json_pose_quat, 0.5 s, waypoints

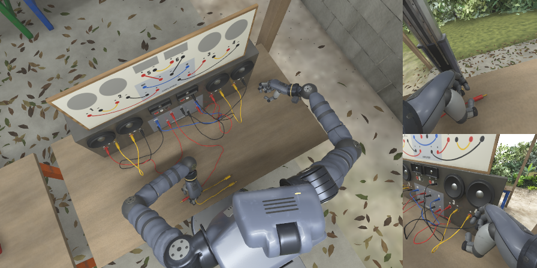R 516 -403 205, 14 58 -80, 93 21 31, 12, tips 18 28 106, 17 66 108, 6 43 74, -10 40 66, -21 39 60. L 258 160 46, -5 40 -91, 99 12 0, 12, tips 17 -28 106, 17 -66 108, 7 -44 74, -10 -40 66, -21 -39 60. Base. Camera 171 118 1355, 25 -13 -96, -47 -88 0
{"right": {"position": [0.516, -0.403, 0.205], "rotation": [0.120, -0.556, -0.770, -0.289], "gripper": 0.012, "thumb": [0.018, 0.028, 0.106], "index": [0.017, 0.066, 0.108], "middle": [0.006, 0.043, 0.074], "ring": [-0.010, 0.040, 0.066], "little": [-0.021, 0.039, 0.060]}, "left": {"position": [0.258, 0.160, 0.046], "rotation": [0.156, -0.648, -0.732, -0.137], "gripper": 0.012, "thumb": [0.017, -0.028, 0.106], "index": [0.017, -0.066, 0.108], "middle": [0.007, -0.044, 0.074], "ring": [-0.010, -0.040, 0.066], "little": [-0.021, -0.039, 0.060]}, "base": [0.000, 0.000, 0.000]}

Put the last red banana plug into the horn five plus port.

{"right": {"thumb": [0.018, 0.027, 0.107], "index": [0.017, 0.066, 0.107], "middle": [0.006, 0.043, 0.075], "little": [-0.021, 0.040, 0.059]}, "left": {"position": [0.256, 0.171, -0.003], "rotation": [0.155, -0.644, -0.736, -0.137], "gripper": 0.011, "thumb": [0.017, -0.028, 0.107], "little": [-0.021, -0.039, 0.059]}}
